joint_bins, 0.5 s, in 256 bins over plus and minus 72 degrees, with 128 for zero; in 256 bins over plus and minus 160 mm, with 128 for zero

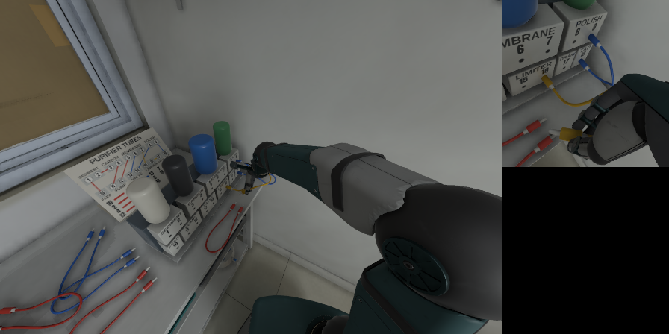R joints -34 6 114 35 33, 444 291 894, -27 21 -94, 96 12 -25, 7, tips 14 34 125, 21 57 126, 3 55 125. Torso joints 437. Base. Camera 22 190 1397, 73 15 -66, 20 -98 0

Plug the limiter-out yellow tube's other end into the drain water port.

135 153 114 117 175 0 128 128 128 128 128 128 128 128 128 128 128 128 128
